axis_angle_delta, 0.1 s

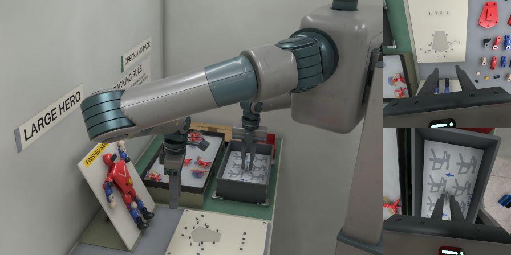R 384 -197 64, 0 0 -100, -93 -36 0, 18. L 394 259 152, 0 0 -100, -47 88 0, 54. Base. Camera -278 1175 907, 51 -75 -41, -82 -57 2

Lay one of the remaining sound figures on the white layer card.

right position: 0.9 0.6 3.9; rotation: -0.17 -0.89 -0.43 1.2
left position: 0.0 0.0 0.0; rotation: 0.73 -0.42 0.55 0.1
base: 0.0 0.0 0.0
